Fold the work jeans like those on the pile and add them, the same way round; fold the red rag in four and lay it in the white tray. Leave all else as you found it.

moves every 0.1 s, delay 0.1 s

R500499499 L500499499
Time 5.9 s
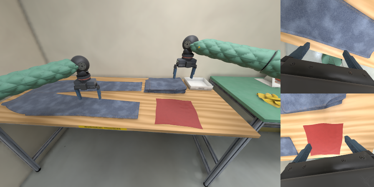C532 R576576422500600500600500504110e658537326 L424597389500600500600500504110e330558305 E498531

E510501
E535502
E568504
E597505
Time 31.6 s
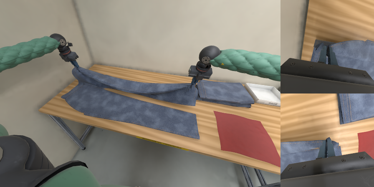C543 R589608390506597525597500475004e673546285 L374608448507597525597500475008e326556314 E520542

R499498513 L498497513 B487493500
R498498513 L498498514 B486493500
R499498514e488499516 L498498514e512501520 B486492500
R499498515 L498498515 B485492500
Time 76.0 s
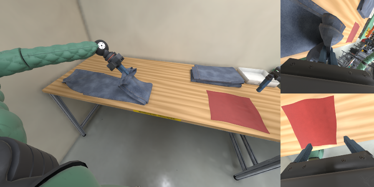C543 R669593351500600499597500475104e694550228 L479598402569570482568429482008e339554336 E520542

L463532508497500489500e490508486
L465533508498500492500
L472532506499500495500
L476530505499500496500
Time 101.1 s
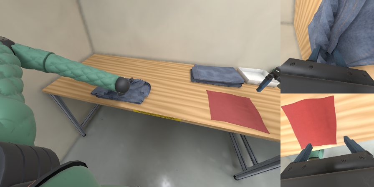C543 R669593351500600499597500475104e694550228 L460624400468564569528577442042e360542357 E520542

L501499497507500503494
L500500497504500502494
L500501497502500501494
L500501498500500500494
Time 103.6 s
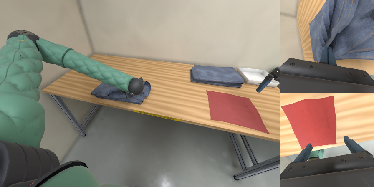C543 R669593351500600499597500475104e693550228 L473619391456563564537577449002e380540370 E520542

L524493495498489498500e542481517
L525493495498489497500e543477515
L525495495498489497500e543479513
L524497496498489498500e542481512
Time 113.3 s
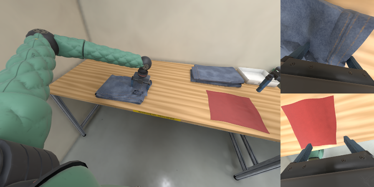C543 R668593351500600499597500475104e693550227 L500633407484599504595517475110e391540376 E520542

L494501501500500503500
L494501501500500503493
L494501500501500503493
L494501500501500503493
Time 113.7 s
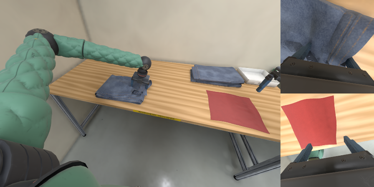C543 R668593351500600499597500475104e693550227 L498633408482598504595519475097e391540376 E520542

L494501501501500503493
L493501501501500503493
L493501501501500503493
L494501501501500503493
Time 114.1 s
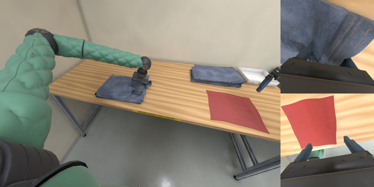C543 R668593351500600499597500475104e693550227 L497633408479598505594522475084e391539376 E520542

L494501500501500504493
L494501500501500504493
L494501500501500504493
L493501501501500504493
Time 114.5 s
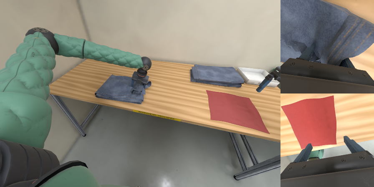C543 R668593351500600499597500475104e693550227 L495633408476597506594525475072e391539376 E520542

L493501501501500505493
L494501501501500505493
L494501501501500505493
L493501501502499505493e514497505
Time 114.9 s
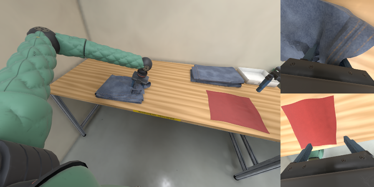C543 R668593351500600499597500475104e693550228 L494633409471595507592530475059e393538377 E520542

L493501501502499506493
L493501501502500507493
L494501501502500507493
L494502501502500507493
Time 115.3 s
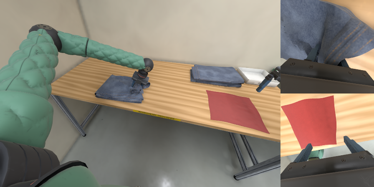C543 R668593351500600499597500475104e693550228 L492633409464593509590537476047e396536378 E520542

L494502501501500505493
L495502501501500503493
L496501500501500502493
L497501500500500501493
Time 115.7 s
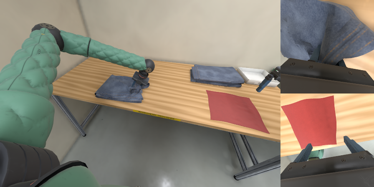C543 R668593351500600499597500475104e693550228 L491633409459591511588542477036e398535378 E520542

L498501500500500500493
L499500500
L500500499500500500493
hold
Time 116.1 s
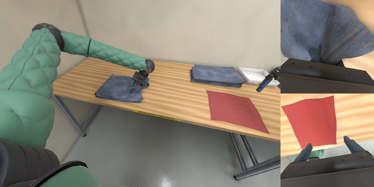C543 R668593351500600499597500475104e693550227 L491633409459590511587543477030e399535378 E520542

hold
hold
L500500499500500499493
hold
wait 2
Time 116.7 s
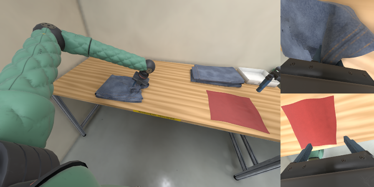C543 R669593351500600499597500475104e693550227 L491633409457590511587544478029e400535379 E520542

L500501499499500498493
L500498499
L499494500
L499488500499501498500
L498481500499501497500
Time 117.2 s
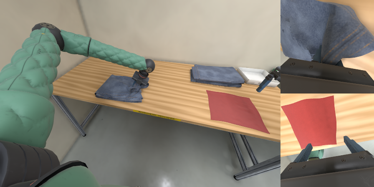C543 R669593351500600499597500475104e693550227 L491632409458590510587543477028e399535378 E520542

L497475500500500497492e494490496
L495472500500500497500
L494471501499500498500
L493470501499500497500
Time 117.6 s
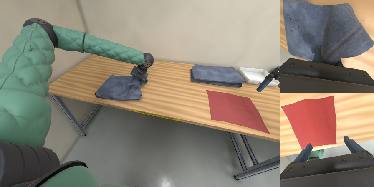C543 R669593351500600499597500475104e693550227 L490622409461592510589540477027e395531376 E520542

L493470502499500497500
L491472502499500496500
L490473502499500496500e488494493
L489473502499500496500e489494493
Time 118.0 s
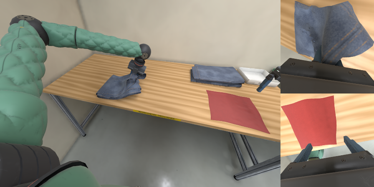C543 R669593351500600499597500475104e693550227 L487611411465593509590536476027e388528372 E520542

L488473502499500496500e490494493
L488476502498500497500
L489479502499500497500
L491485501499500498500
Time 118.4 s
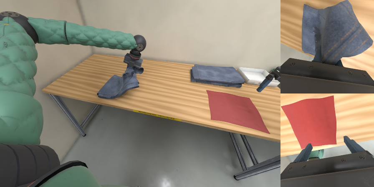C543 R669593351500600499597500475104e694550227 L482601412470595508592531476027e381525368 E520542

L494490500
L498494500
hold
hold
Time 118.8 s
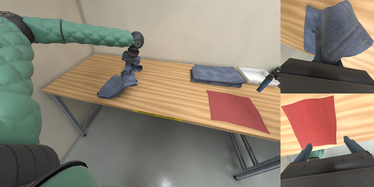C543 R669593351500600499597500475104e694550227 L481599412471595507592530476027e379524366 E520542

L499497499500500499500
hold
hold
hold
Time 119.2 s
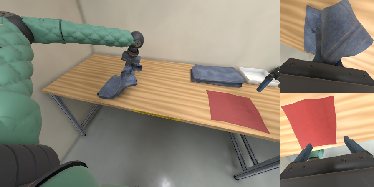C543 R669593351500600499597500475104e694550227 L481599412472596507592529476027e378524366 E520542

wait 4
E499500
E487498
E461494
E426488
E393483
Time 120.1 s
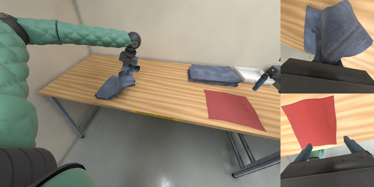C542 R663593358500600499598500479104e693550236 L472599411471596506593529480027e372525360 E518542

E369479
E359477
E364478
E384481
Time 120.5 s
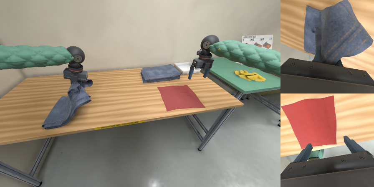C538 R585595417500600500596500527104e669552323 L392600376472596492592529525027e326526285 E490537

E418486
hold
hold
hold
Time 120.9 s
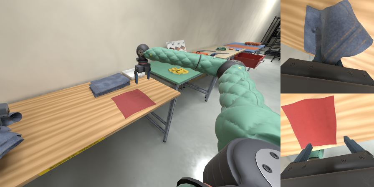C534 R503596435501600500578500563104e617553381 L342602319477596481574529560027e319528209 E466533

hold
hold
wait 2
L499493497
L497487495501500499500
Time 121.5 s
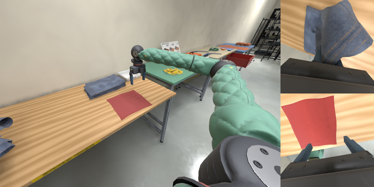C534 R498596435501600500576500565104e614553384 L340602316478596481573529562027e319528205 E465533

L494479493502500498500
L491474490502500497500
L489469489502500497500e501494487
L488467488502500497500e501493486
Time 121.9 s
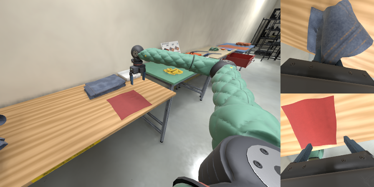C534 R498596435501600500576500565104e614553384 L337595313480596483574527562027e319527200 E465533

L488466488502500497500e501494486
L488467488502500497500e501497487
L488467488503500496500e501498487
L488466489504500496500e501498486
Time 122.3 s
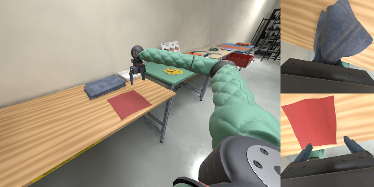C534 R498596435501600500576500565104e614553384 L332583309484598486574521563027e320525191 E465533

L488466488504500496500e501498487
L488467488503500495500e501499489
L488469488503500495500e501499491
L489470490503500496500e501499492
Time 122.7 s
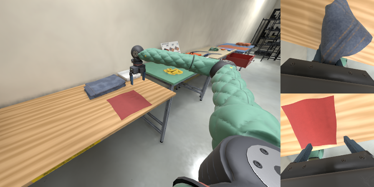C534 R498596435501600500576500565104e614553384 L327571305490599491575513564027e320525183 E465533

L492478492502500497500e501498497
L494483494502500498500
hold
L500494498
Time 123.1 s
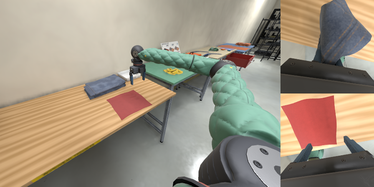C534 R498596435501600500576500565104e614553384 L323562302495600495576507565027e321524178 E465533

hold
hold
hold
hold
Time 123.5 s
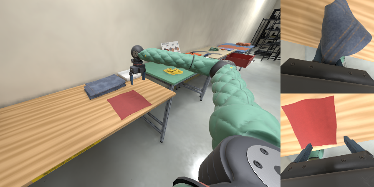C534 R498596435501600500576500565104e614553384 L323562301495600496576507565027e321524178 E465533

L502496499
hold
hold
hold
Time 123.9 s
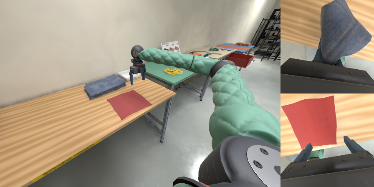C534 R498596435501600500576500565104e614553384 L323561301495600496576507565027e321524178 E465533

hold
R501496499 L501494499
R501490499e494492503 L501488499e499490508
R500482499e494484503 L501480499e499481508
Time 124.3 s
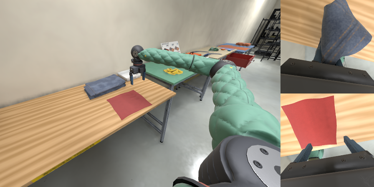C534 R498596435501600500576500565104e614553384 L323561301495600496576507565027e321524178 E465533

R500474499e493476504 L501472499e499474508
R501471498e493476504 L501469498e500474509
R501471499e493477504 L501469499e500475509
R501476499e493481504 L501474499e499478509
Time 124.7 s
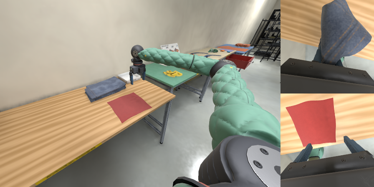C534 R498595435501600500576500565104e614553384 L323560301495600496576507565027e321524178 E465533

R500476500e493480504 L501475500e499477509
R500476499e493478504 L500475500e499476508
R501476499e494478503 L501474499e499476508
R502479499e494479503 L501477498e499477508
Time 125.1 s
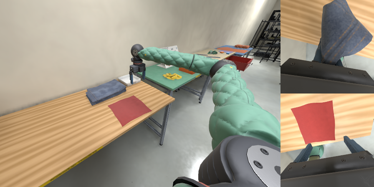C534 R498594435501600500576500565104e614553384 L323560301495600496576507565027e321524178 E465533

R501484499e494481503 L501481498e499479508
R501493498
hold
hold
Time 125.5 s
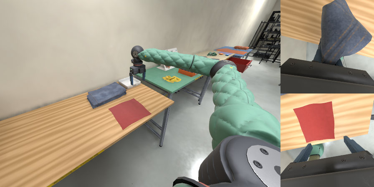C534 R498597435501600500576500565104e614553384 L323562301495600496576507565027e321524178 E465533

hold
hold
R501498499
B500499500
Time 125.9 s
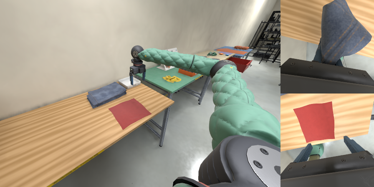C534 R498596434501600500576500565104e614553384 L323562301495600496576507565027e321524177 E465533

B502495501
B504488502
B506479503
B509472503
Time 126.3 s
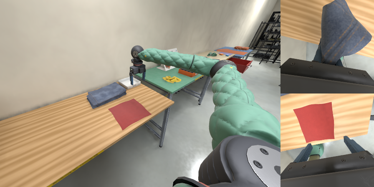C534 R498596435501600500576499565104e615553385 L323562301495600496576506565027e322524179 E465533

B512465504
B513459505
B515452507
B517448507
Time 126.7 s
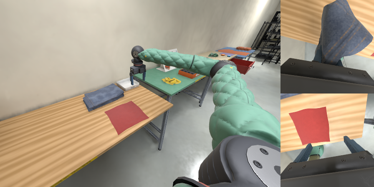C534 R499596435501600500576500565104e615554385 L324562302495600496576507565027e322524179 E465533

B519444507
B520440507
B520437508
B521435508
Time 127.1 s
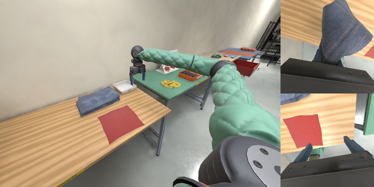C534 R498596435501600500576499565104e614553385 L323562301495600496576507565027e321524178 E465533

B522433509
B521434509
B521435508
B520439507
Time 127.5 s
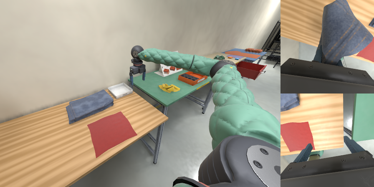C534 R498596435501600500576500565104e614553384 L323562301495600496576507565026e321524177 E465533

B520441508
B518446508
B516451506
B514455505
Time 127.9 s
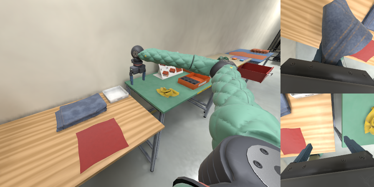C534 R498597434501600500576500565104e613553383 L323561301494600496576507565026e321524177 E465533

B512462505
B510469504
B507477503
B505484502
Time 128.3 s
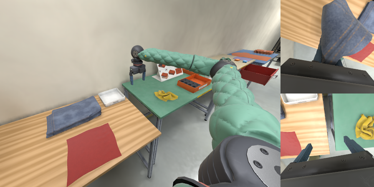C534 R498597434500600500576500565104e613553383 L323561301494600496576507565026e320524176 E465533

B503492501
hold
hold
hold
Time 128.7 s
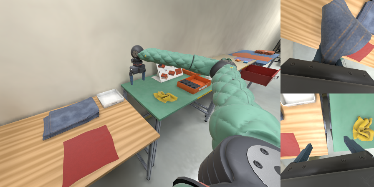C534 R498596434501600500576500565104e614553384 L323561301495600496576507565026e321524176 E465533

hold
hold
hold
E506500
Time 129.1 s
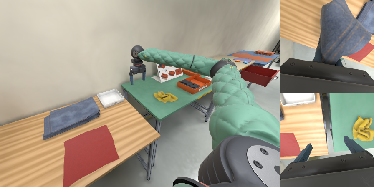C534 R498596435501600500576500565104e614553384 L323562301495600496576507565026e321524178 E465533

E529500
E562500
E595500
E615500
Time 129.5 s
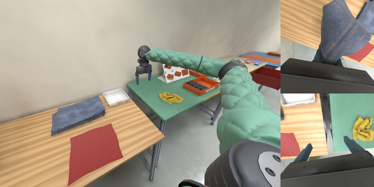C534 R517596434501600500582500558104e628553373 L331562317494600496581507558026e317524194 E470533

E616500
E596500
E562500
hold
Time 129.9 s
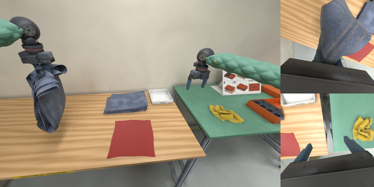C534 R607596406500600500599500516104e679553302 L388562384493600499599507515026e321524279 E497533

hold
hold
hold
hold
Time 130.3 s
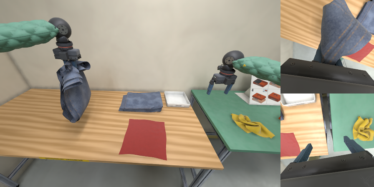C534 R625596394500600499600500505104e686553283 L406562395493600500600507505026e328524299 E503533

hold
hold
hold
hold
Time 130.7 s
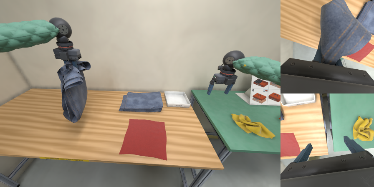C534 R626596393500600499600500505104e686553282 L406562395493600500600507504026e328524299 E503533

hold
hold
hold
hold
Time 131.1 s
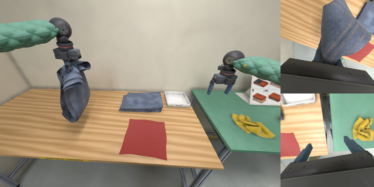C534 R626596393500600499600500505104e686553282 L406562395493600500600507504026e328524299 E503533

hold
hold
hold
hold
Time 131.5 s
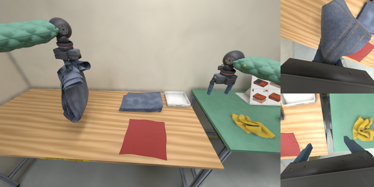C534 R626596393500600499600500505104e686553282 L406562395493600500600507504026e328524299 E503533

hold
hold
hold
hold
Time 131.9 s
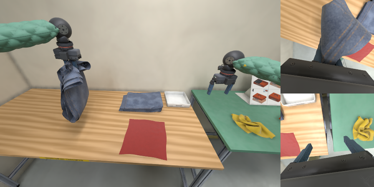C534 R626596393500600499600500505104e686553282 L406562395493600500600507504026e328524299 E503533

hold
hold
hold
hold
